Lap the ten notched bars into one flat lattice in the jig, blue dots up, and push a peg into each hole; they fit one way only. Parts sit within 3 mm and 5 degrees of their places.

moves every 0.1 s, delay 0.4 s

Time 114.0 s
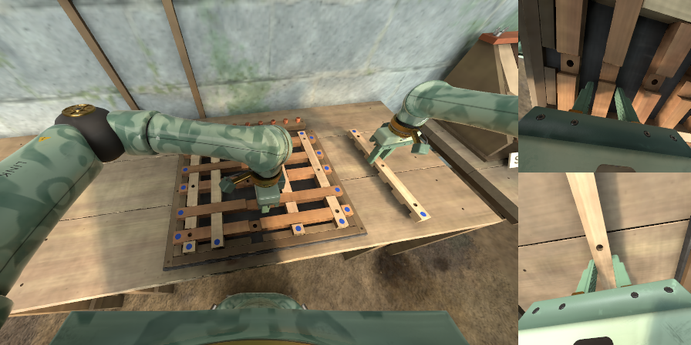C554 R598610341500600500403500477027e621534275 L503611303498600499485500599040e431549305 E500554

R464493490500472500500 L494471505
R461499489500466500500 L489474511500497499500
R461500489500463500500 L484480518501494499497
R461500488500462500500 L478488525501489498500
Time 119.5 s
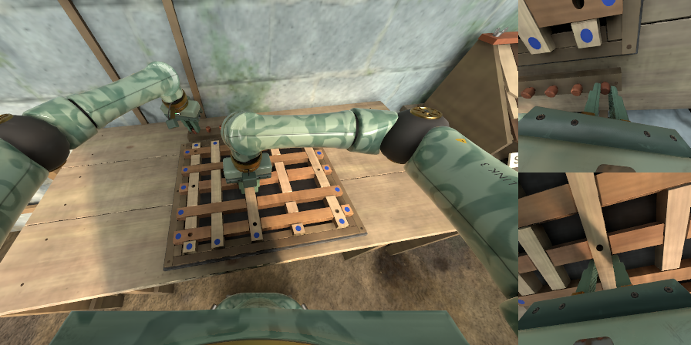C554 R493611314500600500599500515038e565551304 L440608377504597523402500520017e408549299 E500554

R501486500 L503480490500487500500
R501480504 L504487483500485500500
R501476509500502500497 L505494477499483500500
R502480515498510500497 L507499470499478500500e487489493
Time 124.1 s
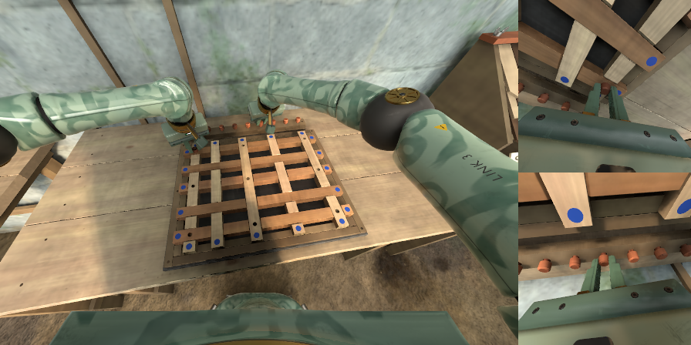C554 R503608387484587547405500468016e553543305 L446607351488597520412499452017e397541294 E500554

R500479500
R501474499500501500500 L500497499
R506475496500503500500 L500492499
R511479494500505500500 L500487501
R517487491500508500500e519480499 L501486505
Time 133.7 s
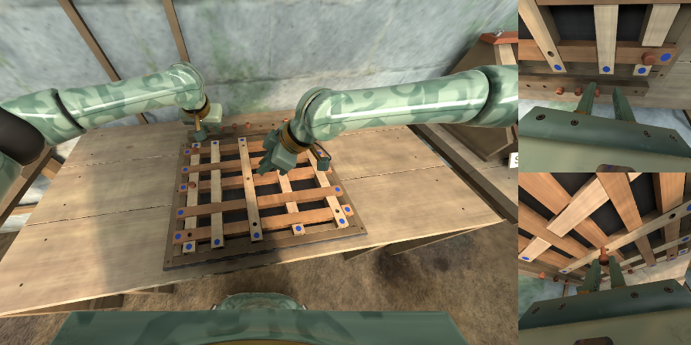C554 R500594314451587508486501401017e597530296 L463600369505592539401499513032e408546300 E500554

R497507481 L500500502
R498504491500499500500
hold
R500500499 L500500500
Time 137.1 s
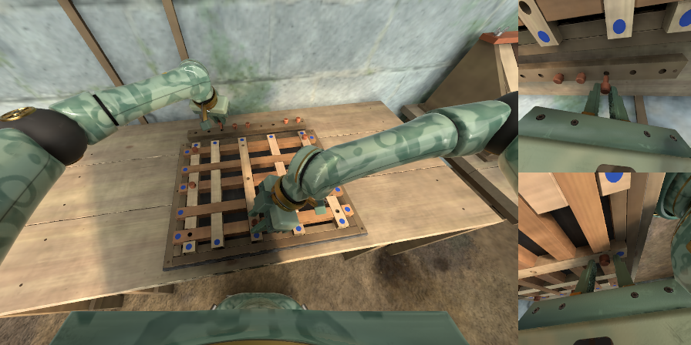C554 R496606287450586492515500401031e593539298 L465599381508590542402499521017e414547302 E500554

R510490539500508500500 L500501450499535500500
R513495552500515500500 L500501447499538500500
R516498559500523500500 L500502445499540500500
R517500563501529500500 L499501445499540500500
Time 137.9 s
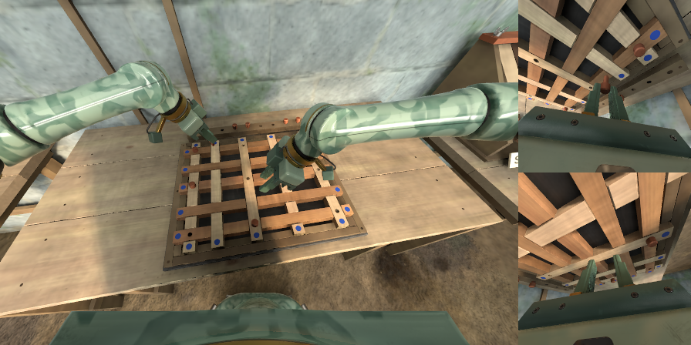C554 R505598318451587509482500402031e600533294 L464594343538590520454499589017e387548286 E500554

R519500564501531500500e482498509 L496501444499539500500
R519500564501532500500 L495501444499540500500
R520501563501531499500 L495502444499540500500
R520501562501529499500 L494502444499538501500
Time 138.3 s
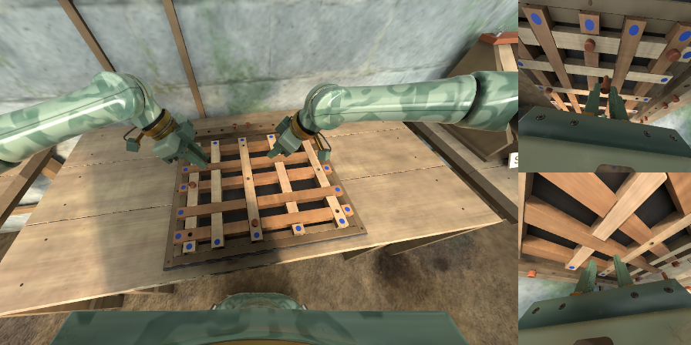C554 R513599347460587530439500421031e596531296 L463594319543590495512500599017e381549279 E500554

R517503556501522500500 L494506448499529501500
R513505547501514500500 L495510455499519500500
R509507532 L497510467499510500500
R504505519 L499507479
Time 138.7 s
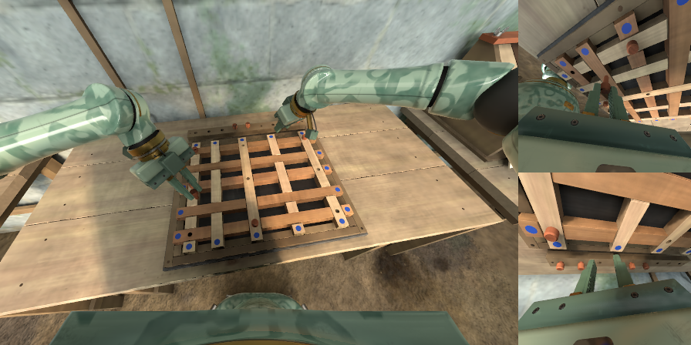C554 R523599375478587544410500456031e584532301 L460594295533590472565500576017e378549276 E500554

R502503509 L500504491
L500501497
hold
hold
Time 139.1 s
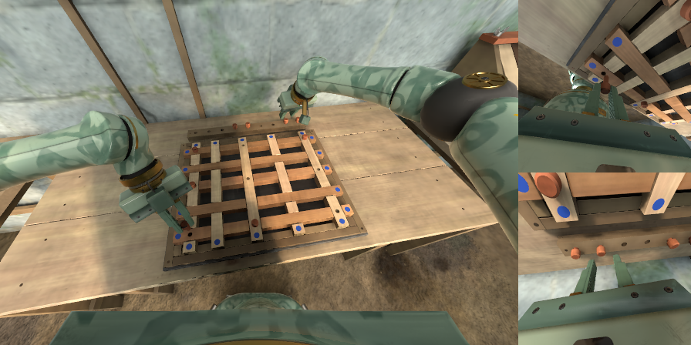C554 R527602390484587546405500468031e574539304 L458598280527590465578501563017e376551273 E500554

hold
hold
R500504499 L500503500
R499508499 L500507500
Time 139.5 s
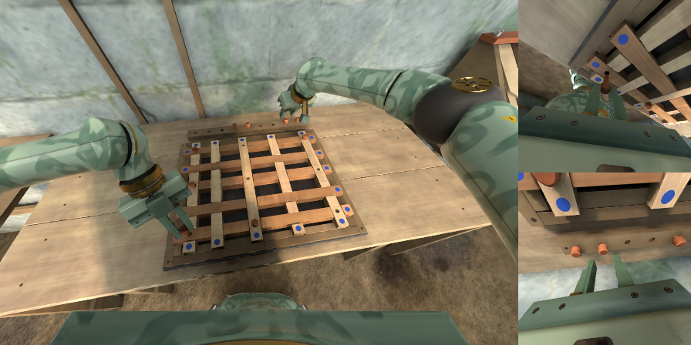C554 R528602391484587547405500467031e573539304 L458599279527590465578501563017e376551273 E500554

R499511500 L500509500
R500510500 L500509500
R501507500 L500510500
R501505499 L500510500
R500503499 L500508500
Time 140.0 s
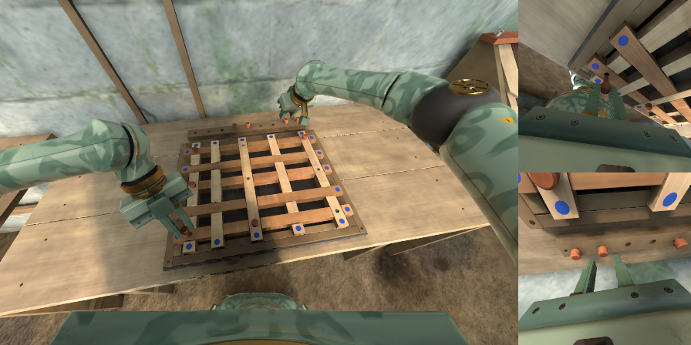C554 R527605391484587547405500467031e572541304 L458601279527590465578501563017e376553272 E500554

L500506499
L500503499
hold
hold
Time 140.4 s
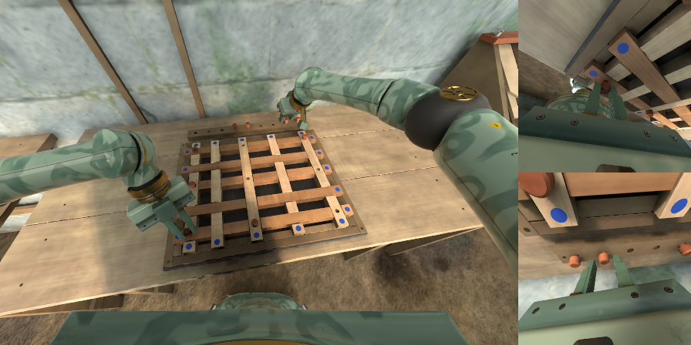C554 R527608391484587547405500467031e572543304 L458605280527590465578501563017e377555272 E500554

R500500500500500500468
hold
hold
hold
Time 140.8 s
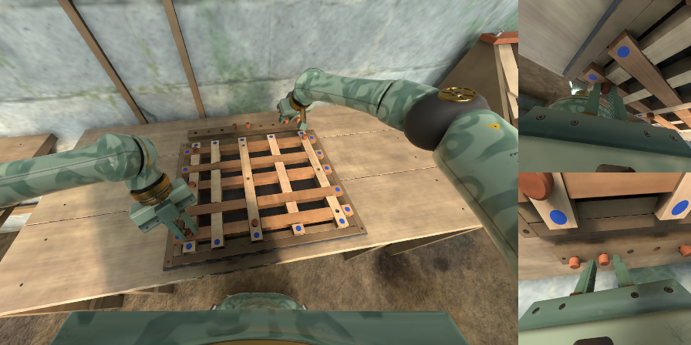C554 R527608391484587547405500467031e572543304 L458606280527590465578501563017e377555272 E500554

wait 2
R500493499e500492500 L500500500500500500515
R500486499 L500499500
R500478499
R501474498500501500500 L500498499
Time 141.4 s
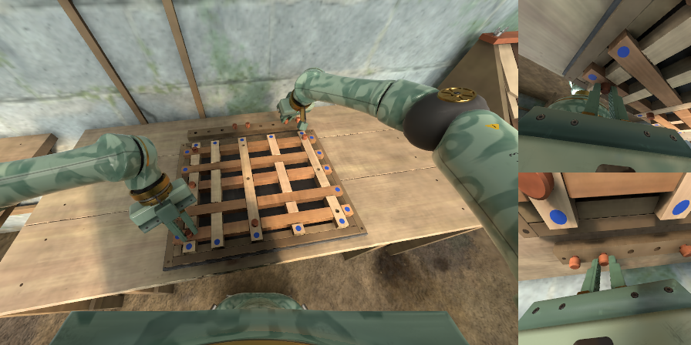C554 R527608391484587547405500468016e572543304 L458606280527590465578501563017e376555272 E500554

R503474493500503500500 L500493500
R505477486500504500500 L501487502
R508486476500506500500 L503483511
R511495467499509500500 L505483522500498500500
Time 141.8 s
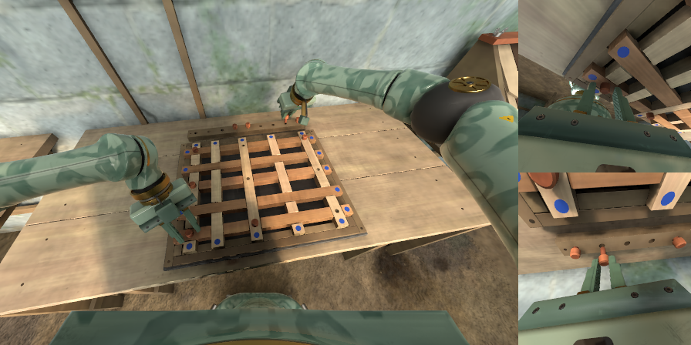C554 R527600391484587547405500468016e573537304 L458606280527590465578501563032e377555272 E500554

R516500457499512500500e530477488 L508488536501488501500
R519501448499514500500e531475485 L511494549501477501500
R520502442499515500500e528478484 L513498557501465501500
R520502441499516500500 L514500564502454502500
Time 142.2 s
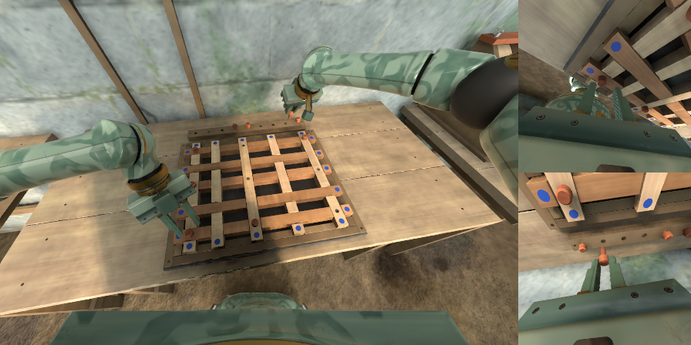C554 R531594381489587549403500478016e583529301 L459600285527590466577501564032e378552275 E500554

R520502442499516500500 L514501567502449503500
R519503444499515499500 L513501568502448503500
R517507452499512499500 L511500567501448503500
R514510459499509500500 L510500568501447502500
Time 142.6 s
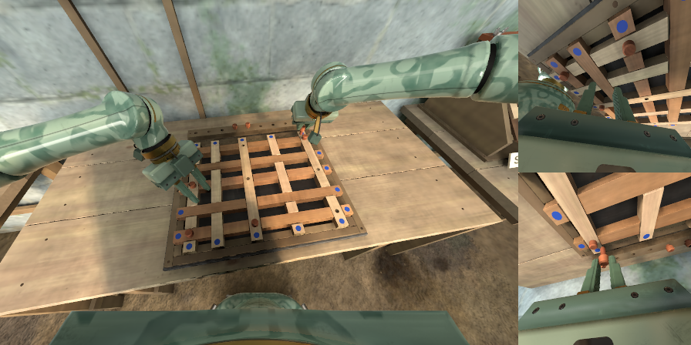C554 R539594357500586550400500500016e596519294 L465599310537591484537502593032e383551281 E500554

R509510472499505500500 L510501566500448503500
R505508483 L510501565499448503500
R502504492 L509501564499449502500
L508502561499452502500
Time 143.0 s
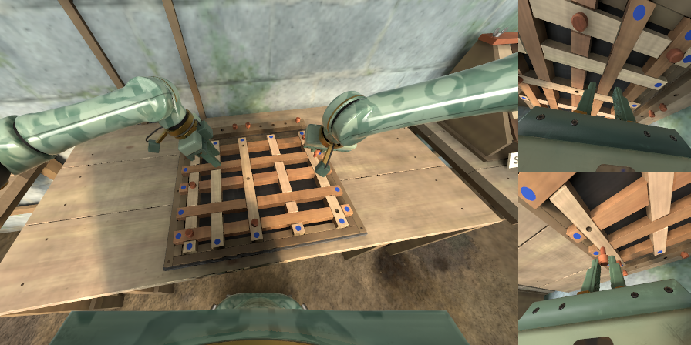C554 R546596336509586549402500518016e603516289 L470599340533593514459501591032e393550291 E500554

L508503554499465501500
L508505546500479501500
L505506532501490501500
L503505519
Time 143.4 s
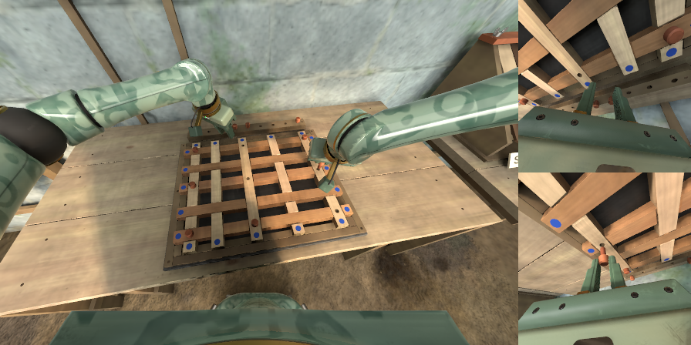C554 R547599331510587549402500519016e604517289 L475600368512595528408500538032e415545302 E500554

L501503509501499500500
hold
hold
hold
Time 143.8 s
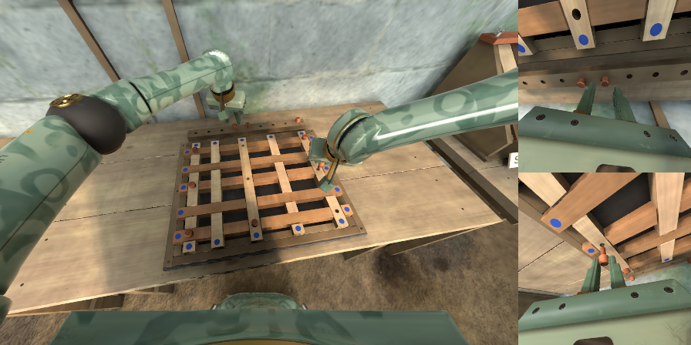C554 R547599331510587549402500519016e604517289 L477602382505596529402499520032e435546306 E500554

hold
R500503500e499499501 L500504500
R500506500 L500508500
R499507500 L500511500
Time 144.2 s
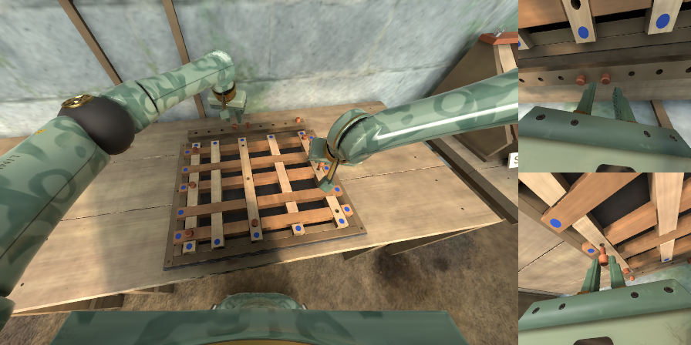C554 R547599331510587549402500519016e604517289 L477603383505595529402499519032e436546306 E500554

R499508499e502511502 L500510499
R500510499e503516502 L500508499
R500511499e503517502 L500506499
R500509500e503511501
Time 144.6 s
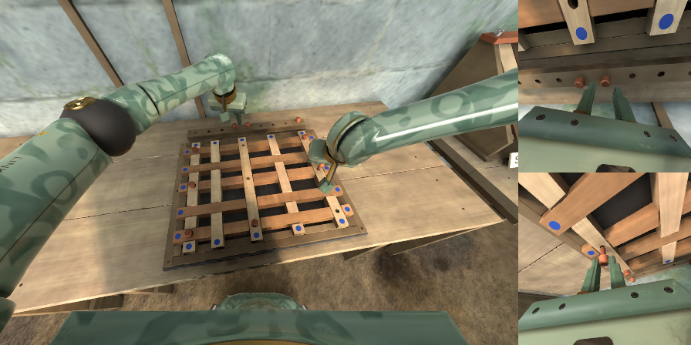C554 R547601331510587549402501520016e603517289 L477606383505595530402499519032e436547306 E500554

R500506500e500505501 L500500500
R500503499
hold
hold
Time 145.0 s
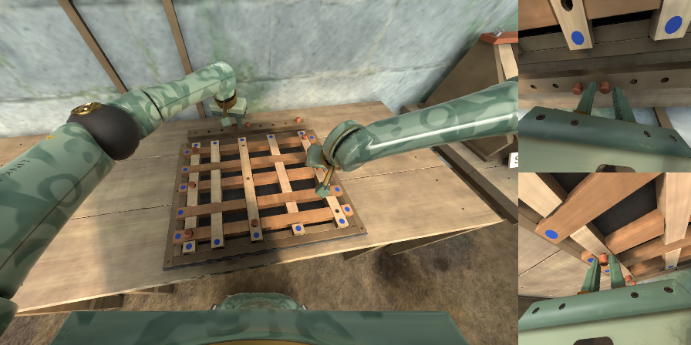C554 R547605331510587548402500519016e604524290 L477609383505595529402499519032e436549305 E500554

L500500500500500500469
hold
hold
L500499499
hold
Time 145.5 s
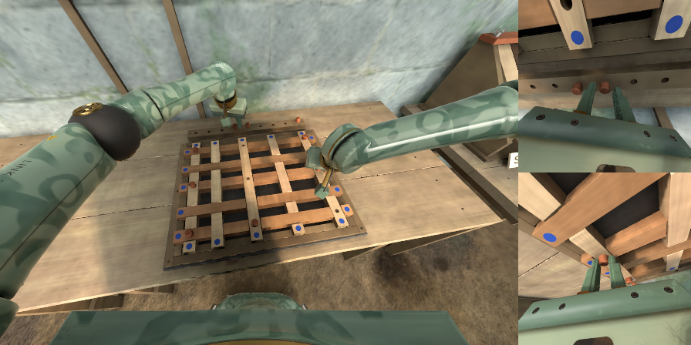C554 R547606332510587549402501519016e604524290 L477609383505595530402499519032e437549306 E500554

hold
R500500499500500500515 L500493500
L500486500
L500479499e495487501
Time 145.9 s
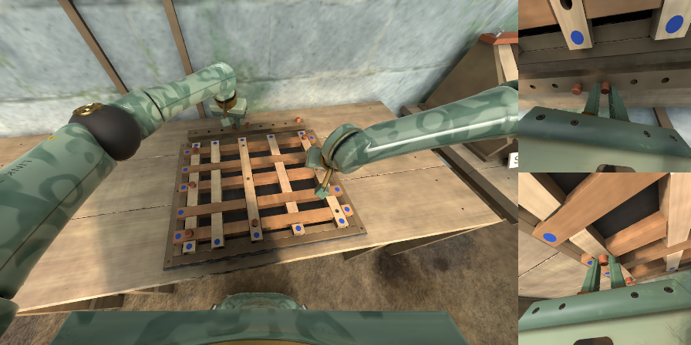C554 R547606332510587549402501519016e604524290 L477609383505595530402499519017e437549306 E500554

R500498500 L500474498e494484501
R500493500 L501474493500499500500e490486500
R500488501 L503479485500498500500e485488500
R499485506 L506487475500496500500
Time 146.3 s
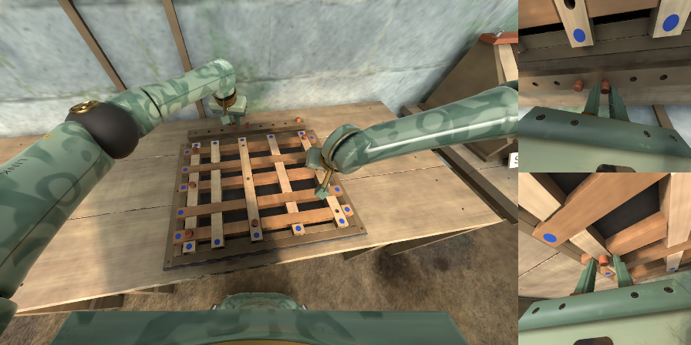C554 R547606331510587549402501519031e604524290 L477605383505595530402499519017e436546306 E500554

R498484513 L509495465500494500500
R497488523500498500500 L511499455500492500500
R496492533500495500500 L513501446499490500500
R495496543500491500500 L514501441498490500500
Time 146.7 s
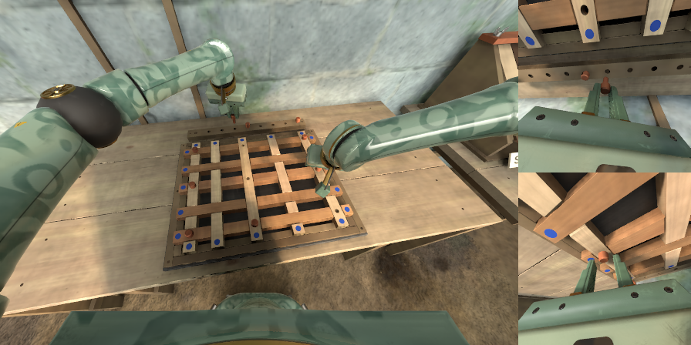C554 R547603332510587549402501519031e604521290 L478595379504595530401499516017e429541306 E500554

R493499551500487500500 L514501440498490500500
R492501556501485500500 L514502441499489500500
R492501558501485501500e483514512 L513503444499490500500
R492501559501484501500e477515514 L512506450499492500500
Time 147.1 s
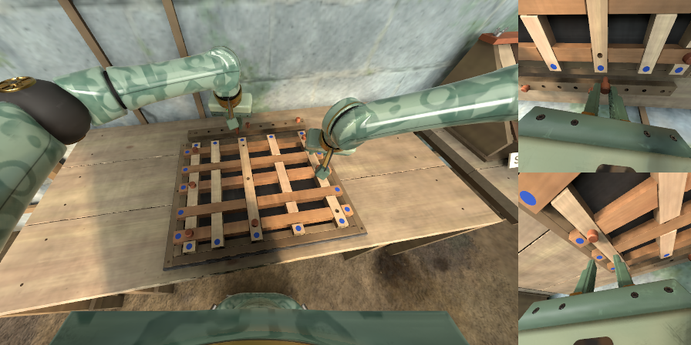C554 R546598344508587549401501514031e602522291 L483595358500595532400499503017e420537304 E500554

R492501557501485500500 L510510460499494500500
R493503551501488500500 L508510471
R494506542501492500500 L505507483
R496506529 L502503492
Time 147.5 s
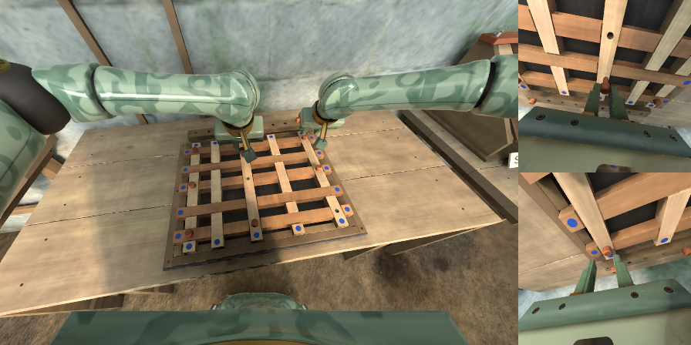C554 R543599369496587549400500492031e594528297 L489596333496595531401499489017e421532304 E500554

R498504517501499500500
R499502508 L500500499
R500501502501500500500
hold
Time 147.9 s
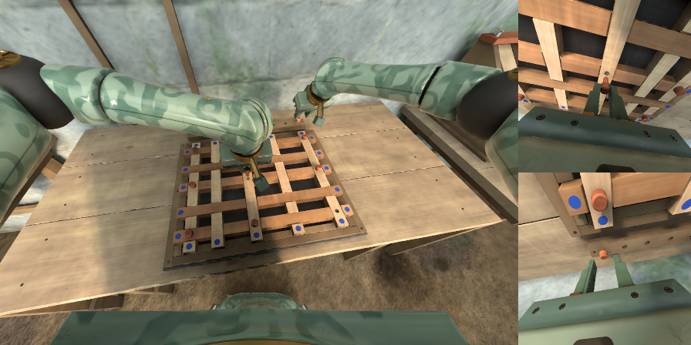C554 R540601390489587547403500477031e580537302 L491599323494595530401499485017e424531305 E500554

hold
R500504499 L499502500
R500508499 L499506501
R500510499 L500508501
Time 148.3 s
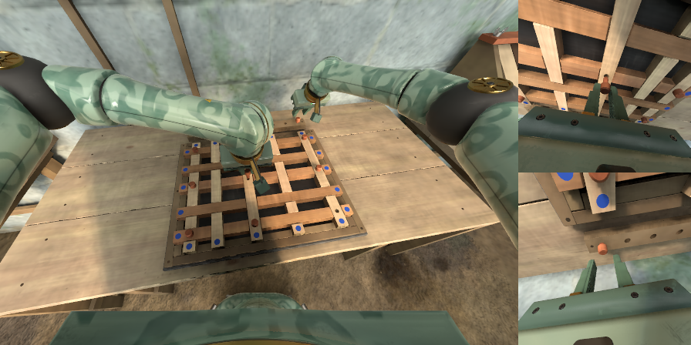C554 R540602393488587548403500476031e578539303 L491600322494595530401499485017e424532305 E500554

R500511500 L500509500
R500508500 L500510499
R500505499 L500510499
L500508499
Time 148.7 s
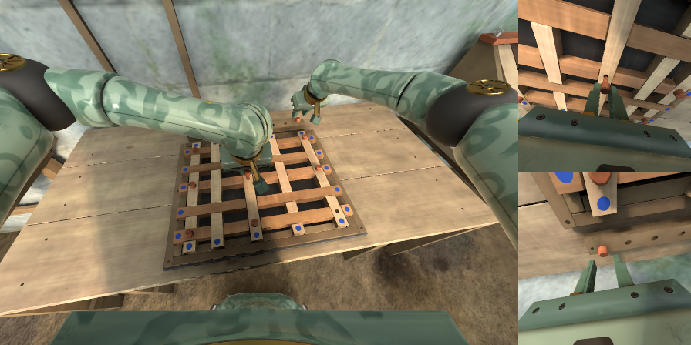C554 R540605393488587548403500476031e578541303 L491602323494595530401499485017e424533305 E500554

L500506499
L500503500
hold
R500500500
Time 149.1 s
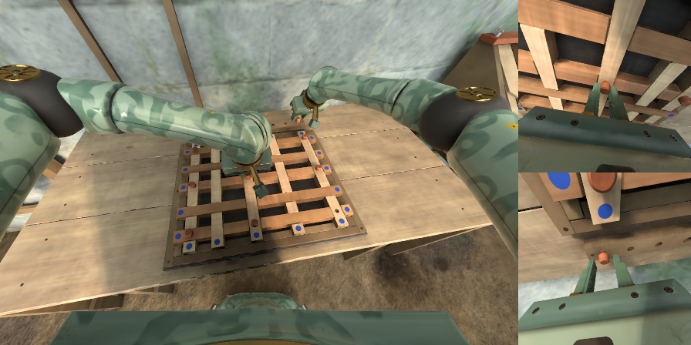C554 R540608393488587548403500476031e577543303 L491606323494595530401499485017e424536305 E500554

R500500500500500500469
hold
hold
hold
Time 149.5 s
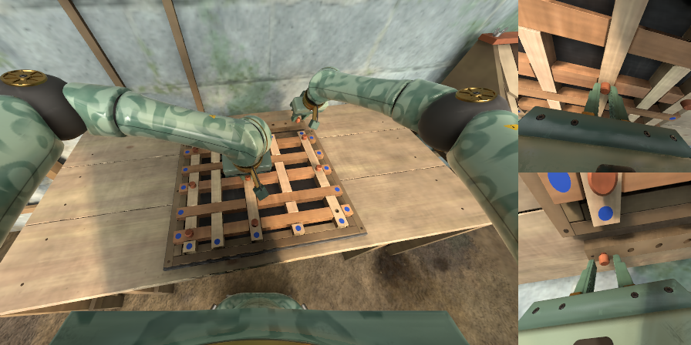C554 R540608393488587548403500476031e577543303 L491607323494595530401499485017e424537305 E500554

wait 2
R500493500 L500500500500500500515
R500486500 L500499500
R500478499
R500473497500499500500 L500498499
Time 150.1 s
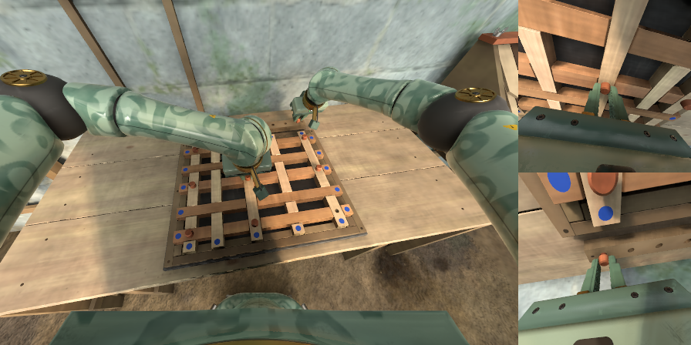C554 R540608393488587548403500476016e577543303 L491607323494595530401499485017e424537305 E500554

R501473489500497500500e516480496 L500493499
R503477480500494500500e526479492 L500488501
R504487468500488500500 L500484506
R505496456499483500500 L499484513
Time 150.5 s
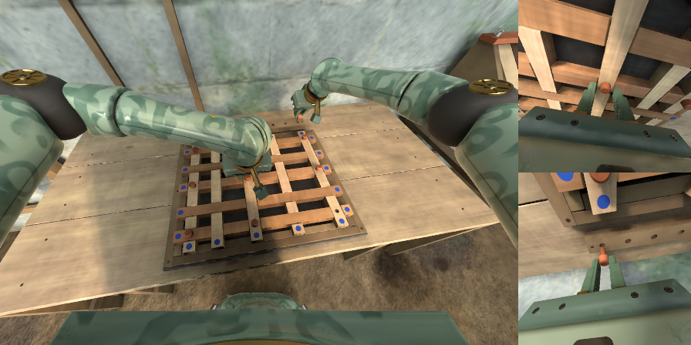C554 R540600393488587548403500476016e579538303 L491607323494595530401499485032e424537305 E500554

R506500446499478500500 L499488523501501500500
R506501440499474500500 L498492532502504500500
R506501436499472500500e544502469 L498496542503507500500
R507502435499471500500e540503467 L498499551504510501500
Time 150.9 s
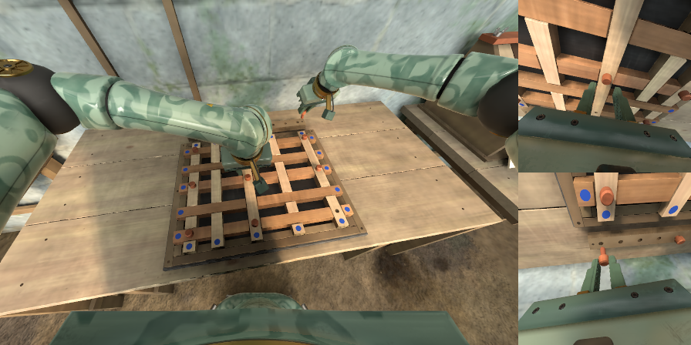C554 R541593379481587546408501460016e595531297 L491601326494595530401499485032e424533305 E500554

R507502435499471500500e536505466 L498500557505511500500
R507502435499471500500e531506466 L498500560506512500500
R507502435499472500500e527506466 L498501560506513500500
R508501435499472500500e524505466 L499502558506512499500
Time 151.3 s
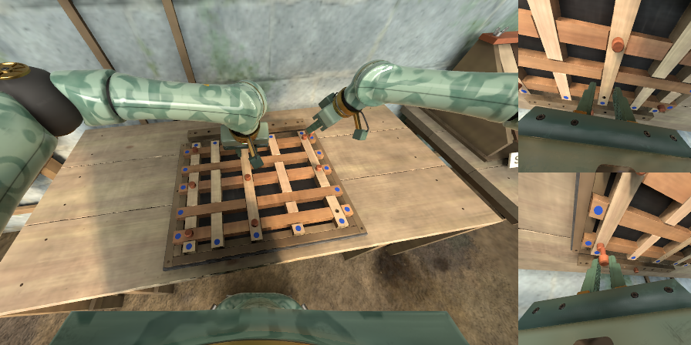C554 R544593353464587535432501427016e614532283 L490599344497594534400499495032e424536305 E500554

R509501434499472500500 L498504552505509499500
R509503437499474500500 L498505543504507499500
R507506445499481500500 L499504530
R506509454499488500500 L500504518
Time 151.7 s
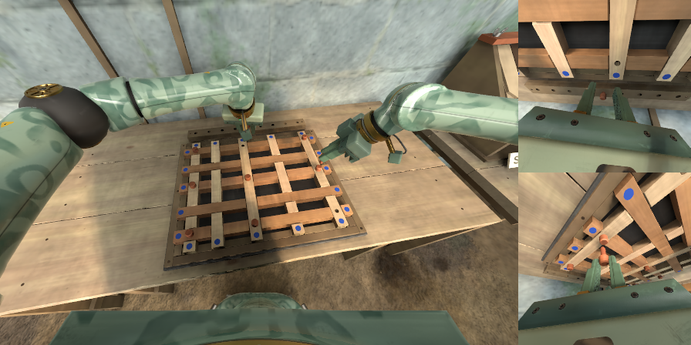C554 R547594325454587517468502405016e627535268 L490600371504592540401499513032e430543306 E500554

R504510468499494500500 L501502508
R503508481
R501504491
hold
